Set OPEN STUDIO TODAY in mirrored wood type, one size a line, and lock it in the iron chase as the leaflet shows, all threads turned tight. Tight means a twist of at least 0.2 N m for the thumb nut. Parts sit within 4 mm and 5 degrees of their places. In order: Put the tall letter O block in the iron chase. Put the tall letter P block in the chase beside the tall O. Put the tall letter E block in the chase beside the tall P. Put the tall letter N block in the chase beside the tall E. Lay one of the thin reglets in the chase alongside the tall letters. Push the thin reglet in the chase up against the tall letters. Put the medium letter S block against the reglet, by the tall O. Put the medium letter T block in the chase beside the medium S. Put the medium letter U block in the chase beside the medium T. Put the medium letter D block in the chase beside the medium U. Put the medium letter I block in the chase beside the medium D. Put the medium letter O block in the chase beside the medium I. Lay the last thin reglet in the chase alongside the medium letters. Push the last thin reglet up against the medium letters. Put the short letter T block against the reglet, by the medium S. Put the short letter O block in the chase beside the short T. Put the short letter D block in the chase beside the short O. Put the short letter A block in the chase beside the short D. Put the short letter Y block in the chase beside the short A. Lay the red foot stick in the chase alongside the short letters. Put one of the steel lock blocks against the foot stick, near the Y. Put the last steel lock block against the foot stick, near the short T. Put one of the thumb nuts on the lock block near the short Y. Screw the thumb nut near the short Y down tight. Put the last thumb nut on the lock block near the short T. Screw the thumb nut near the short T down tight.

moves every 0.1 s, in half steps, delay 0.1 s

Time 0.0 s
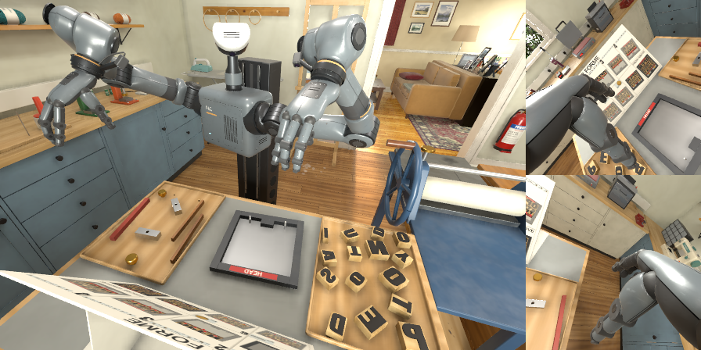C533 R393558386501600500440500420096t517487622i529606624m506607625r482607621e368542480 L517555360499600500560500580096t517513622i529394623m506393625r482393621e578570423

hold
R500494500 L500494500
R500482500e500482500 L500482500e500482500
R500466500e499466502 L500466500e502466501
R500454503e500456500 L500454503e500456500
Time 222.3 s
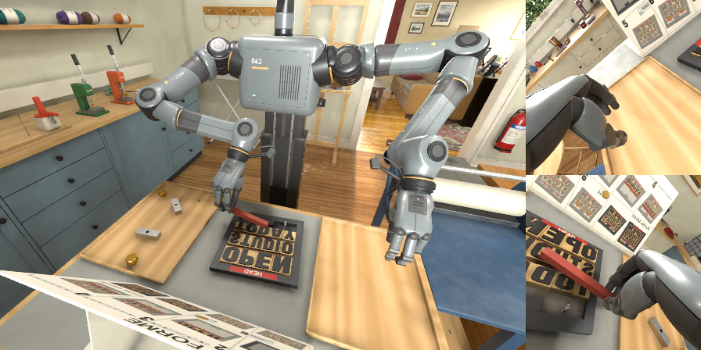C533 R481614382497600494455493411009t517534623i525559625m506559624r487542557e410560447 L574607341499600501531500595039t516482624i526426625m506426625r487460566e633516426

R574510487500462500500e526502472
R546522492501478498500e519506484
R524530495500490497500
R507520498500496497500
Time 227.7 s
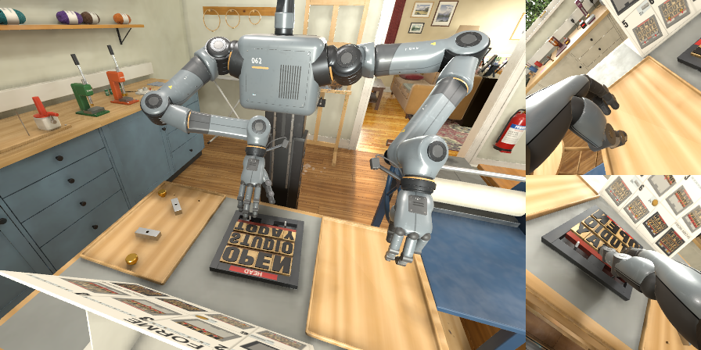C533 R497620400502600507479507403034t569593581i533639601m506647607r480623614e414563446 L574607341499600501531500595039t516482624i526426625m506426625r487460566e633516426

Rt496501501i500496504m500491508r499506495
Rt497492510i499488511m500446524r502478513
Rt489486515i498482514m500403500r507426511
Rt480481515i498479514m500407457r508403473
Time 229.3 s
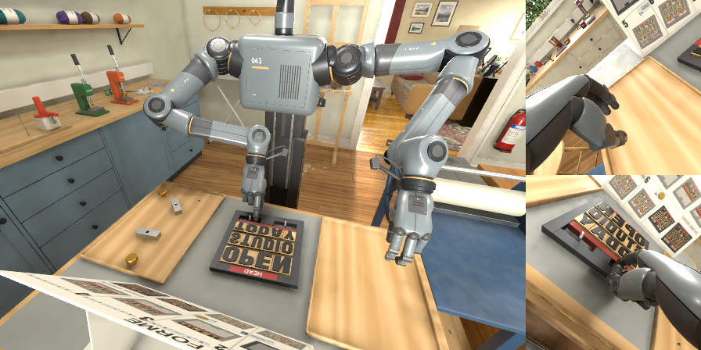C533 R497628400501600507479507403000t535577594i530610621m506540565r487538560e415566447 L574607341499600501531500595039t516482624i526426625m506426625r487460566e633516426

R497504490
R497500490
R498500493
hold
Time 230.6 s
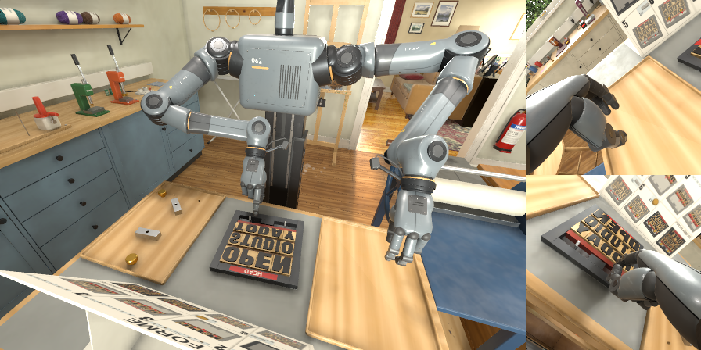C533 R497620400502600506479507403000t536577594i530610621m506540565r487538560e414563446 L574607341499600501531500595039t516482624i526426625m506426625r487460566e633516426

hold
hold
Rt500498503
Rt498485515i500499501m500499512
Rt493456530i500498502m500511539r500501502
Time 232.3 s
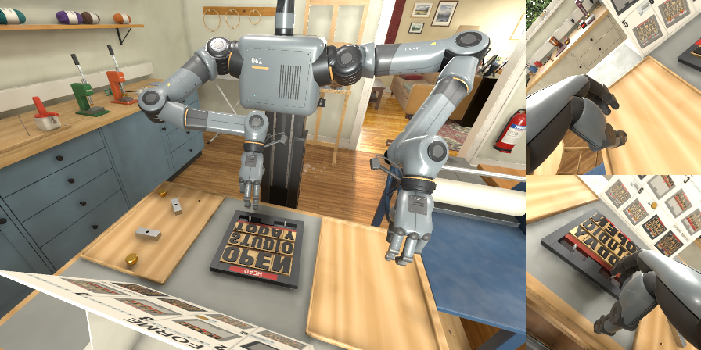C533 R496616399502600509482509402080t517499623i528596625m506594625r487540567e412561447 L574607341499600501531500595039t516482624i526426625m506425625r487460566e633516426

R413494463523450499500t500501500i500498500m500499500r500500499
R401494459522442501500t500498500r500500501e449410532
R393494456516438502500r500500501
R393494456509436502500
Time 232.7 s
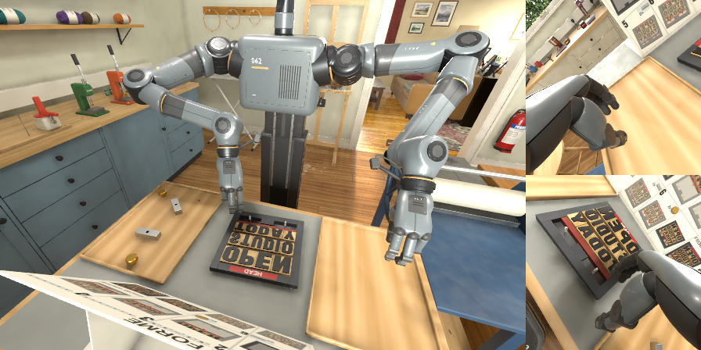C533 R478615392495597523516524404074t517502624i528593625m506593625r487540566e400545453 L574607341499600501531500595039t516482624i526426625m506426625r487460566e633516426

R392496458503436500500
R391498459498436499500
R390498461495438496500
R391500462492438491500
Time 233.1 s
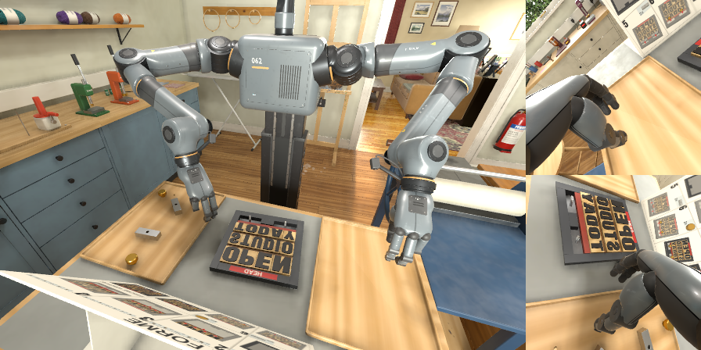C533 R455614383484596521558527423076t517500624i528593625m506593625r487540567e395532458 L574607341499600501531500595039t516482624i526426625m506426625r487460566e633516426

R394502465489440487500
R399504465489442482500e502530501
R406506468488446479500e508548489
R422514475491454478500
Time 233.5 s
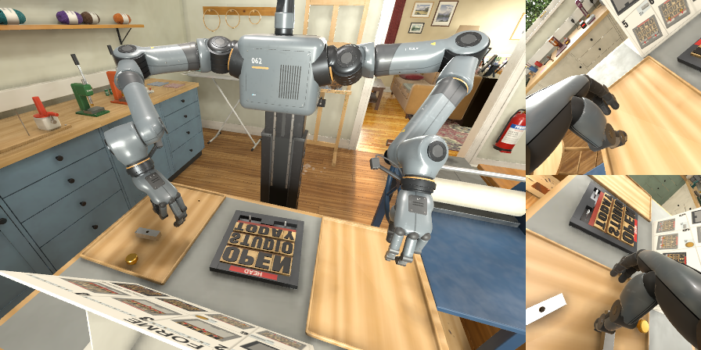C533 R432614374487599507587515454076t517500624i528593625m506593625r487540567e395533460 L574607341499600501531500595039t516482624i526426625m506426625r487460566e633516426

R443522480494466481500
R468532489497480488500
R486530495498492496500
R496516499
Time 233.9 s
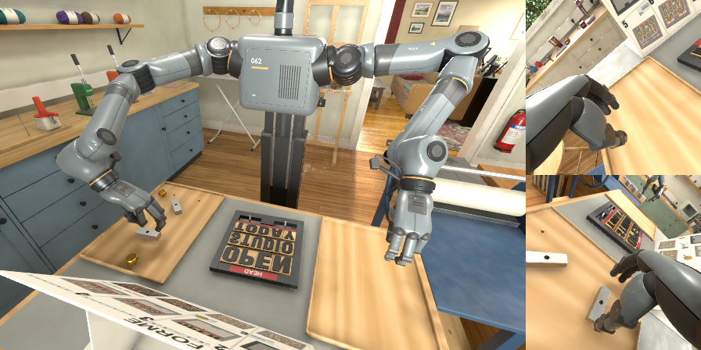C533 R420619369500600500597500477076t517500624i528593625m506593625r487540567e399542455 L574607341499600501531500595039t516482624i526426625m506426625r487460566e633516426

hold
R499502502500500500500
hold
hold
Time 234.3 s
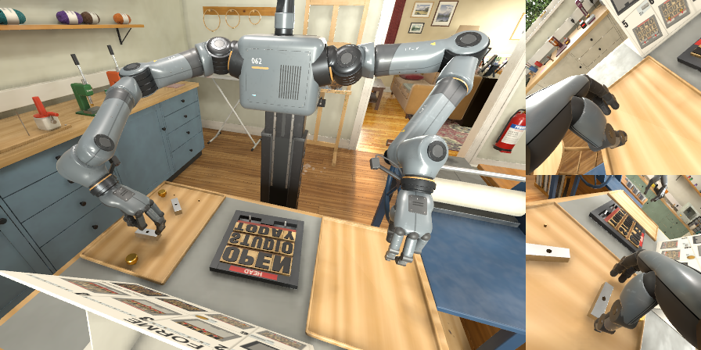C533 R419621369500600499598499478076t517500624i528593625m506593625r487540567e399543454 L574607341499600501531500595039t516482624i526426625m506426625r487460566e633516426

R500510500
R500522500
R500530500
R500528500
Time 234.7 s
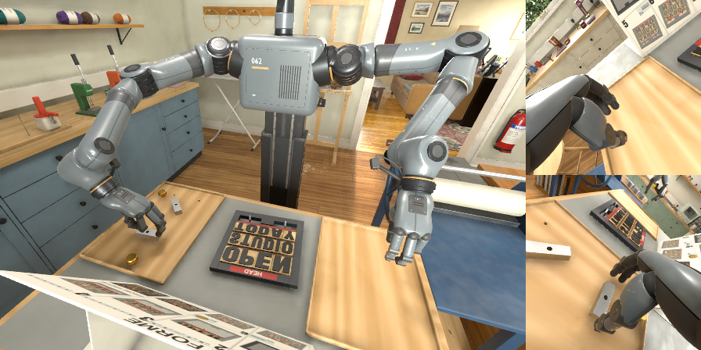C533 R419623369500600499598499478076t517500624i528593625m506593625r487540567e400545453 L574607341499600501531500595039t516482624i526426625m506426625r487460566e633516426

R500516500
hold
hold
hold
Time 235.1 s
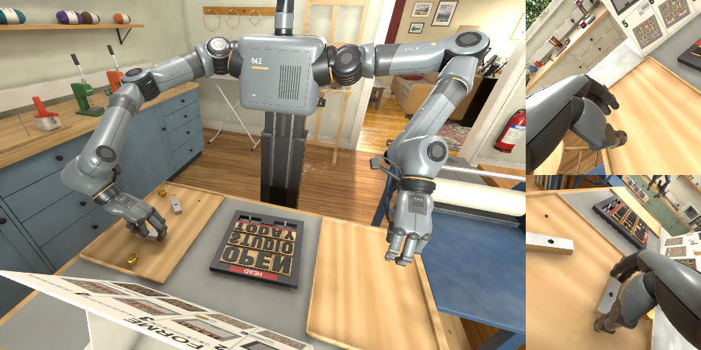C533 R419627369500600499598499478076t517500624i528593625m506593625r487540567e401547452 L574607341499600501531500595039t516482624i526426625m506426625r487460566e633516426

Rt500503500i500495500m500495500
hold
Rt500503500i500495500m500495500
Rt500503500i500495500m500495500
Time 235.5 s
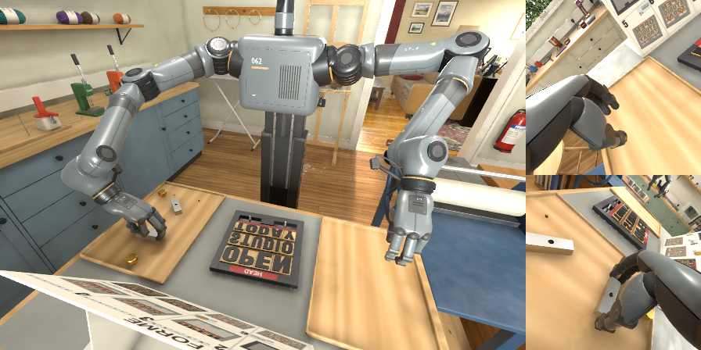C533 R419627369500600499598499478070t517503624i527589625m506589625r487540567e401547453 L574607341499600501531500595039t516482624i526426625m506426625r487460566e633516426

Rt500503500i500495500m500495500
Rt500499500i500499500m500499500
Rt500512500i500495500m500495499r500500499
Rt501526498i499489499m500489498r500500497
Rt502536495i499483499m500484497
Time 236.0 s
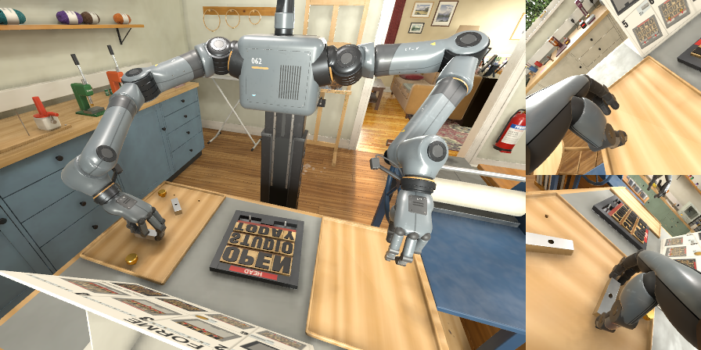C533 R419627369500600499598499478065t517505624i527586625m506586624r487540566e401547453 L574607341499600501531500595039t516482624i526426625m506425625r487460566e633516426

Rr500500497
R502490501t503535494i499481498m500481496r500500497
R502476501r500500497
R503456500r500500497
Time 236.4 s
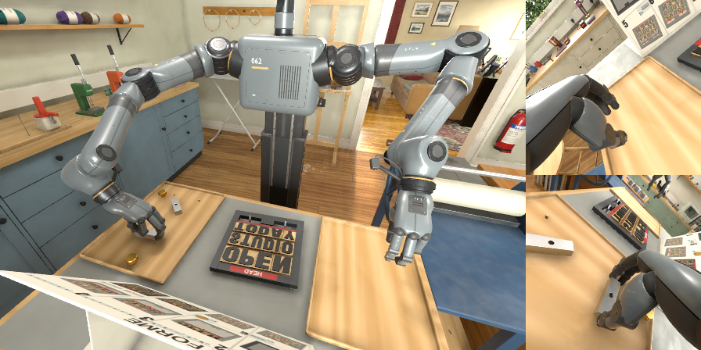C533 R420626369500600499598499478063t516506624i527586625m506586624r487541562e401546453 L574607341499600501531500595039t516482624i526426625m506426625r487460566e633516426

R507440500
R520442503t504535494r500501497e486466512
R539460504
R564478505
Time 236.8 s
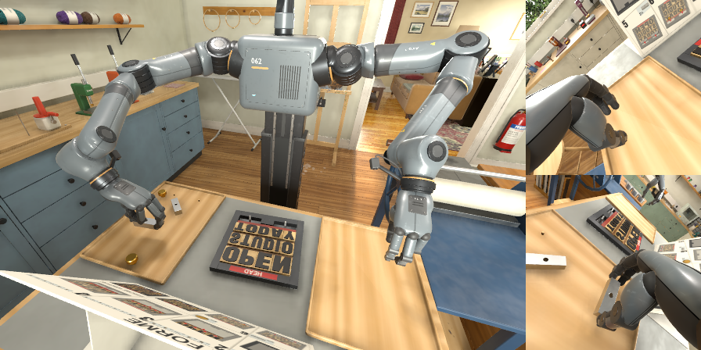C533 R422615369500600499598500478063t516506624i527585625m506585624r487541559e398541455 L574607341499600501531500595039t516482624i526426625m506426625r487460566e633516426

R587492507r500501498
R603496509
R613498509e505494486
R614498510
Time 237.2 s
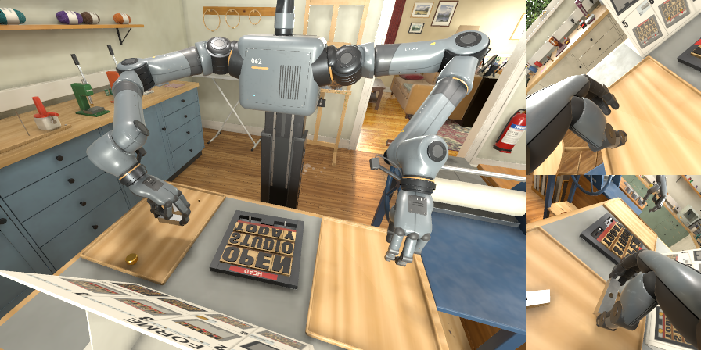C533 R439614371500600500598500478063t516506624i527585625m506585624r487542557e398540456 L574607341499600501531500595039t516482624i526426625m506425625r487460566e633516426

R614498510
R617498509
R616498508e520502465
R616498511
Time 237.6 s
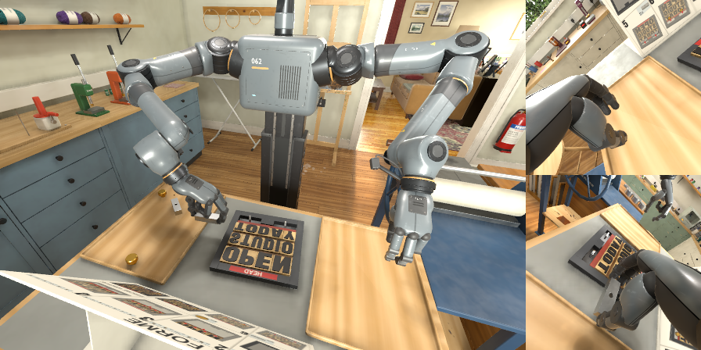C533 R467614373500600500598500478063t516506624i527585625m506585624r486542556e400540451 L574607341499600501531500595039t516482624i526426625m506425625r487460566e633516426

R614496510
R614498510
R614498510
R613498511e546508452
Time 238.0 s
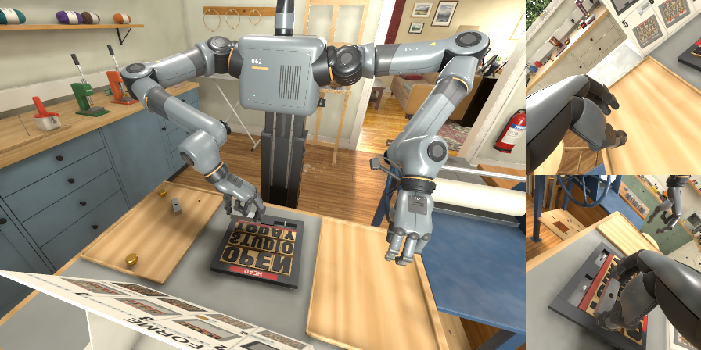C533 R492614375500600500598500478063t516506624i527585625m506585624r486542556e407542442 L574607341499600501531500595039t516482624i526426625m506425625r487460566e633516426

R610496509
R598500508
R580508506
R554516505498502499500
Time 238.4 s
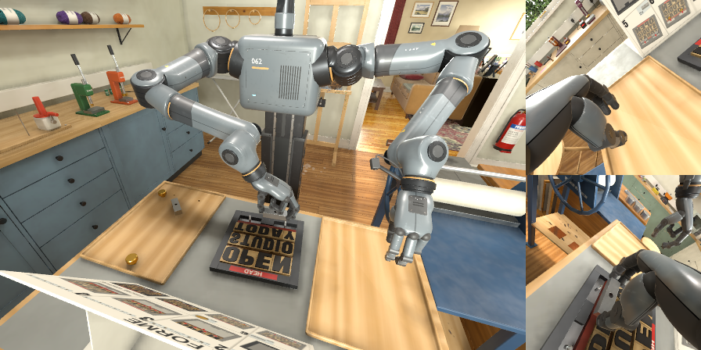C533 R514614378500600500598500478063t516506624i527585625m506585624r486542556e418544432 L574607341499600501531500595039t516482624i526426625m506426625r487460566e633516426

R529526504t505535494r500501500
R510524503
hold
R500500500500500500500
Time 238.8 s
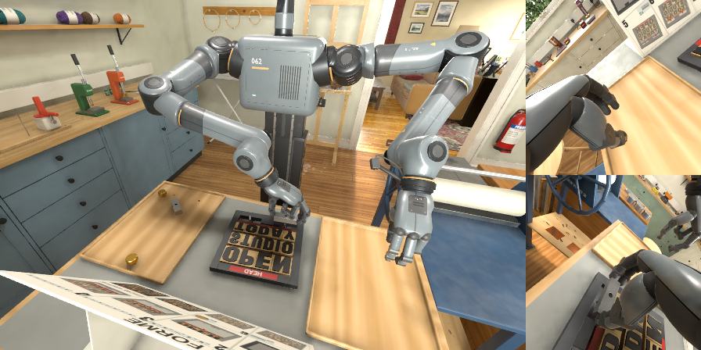C533 R520619378500600500597500478063t518506624i527585625m506585624r486543556e423549429 L574607341499600501531500595039t516482624i526426625m506426625r487460566e633516426

hold
R500498500
R498500499
R501504498503498500500
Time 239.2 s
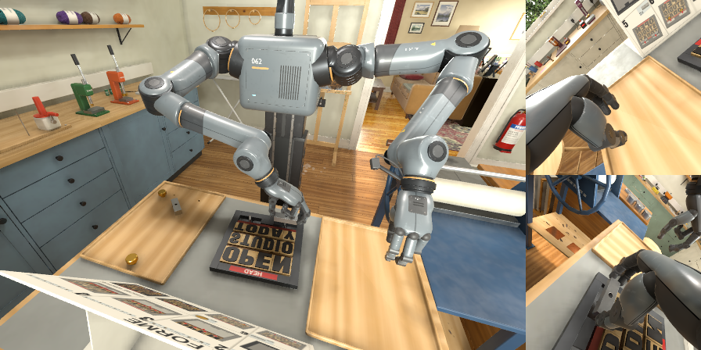C533 R520619378500600500597500478063t518506624i527585625m506585624r486543556e423549429 L574607341499600501531500595039t516482624i526426625m506426625r487460566e633516426

R503508500t502536494
R502508501
R499506502
hold
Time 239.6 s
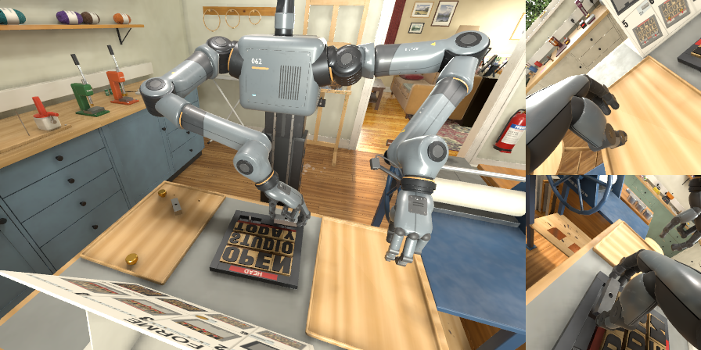C533 R520621378500600502598500478063t517506624i527585625m506585624r486543556e424549429 L574607341499600501531500595039t516482624i526426625m506426625r487460566e633516426

R500500500
hold
hold
R500506503499500504500
R500512503497502508500
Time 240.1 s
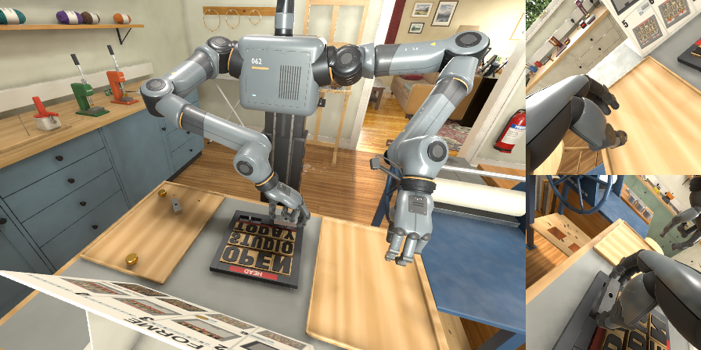C533 R520621378500600501598500478063t517506624i527585625m506585624r486543556e424550429 L574607341499600501531500595039t516482624i526426625m506425625r487460566e633516426

R503514502
R502510501500502500500e504500498
R497508500504500495500
R496506499504500491500
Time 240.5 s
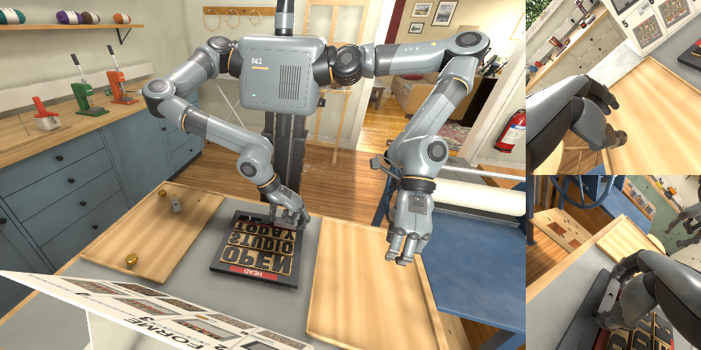C533 R520624378498600501597502477063t517506624i527585625m506585624r486543556e426550428 L574607341499600501531500595039t516482624i526426625m506425625r487460566e633516426

R498504499
R498500499501500498500
R500498500
hold
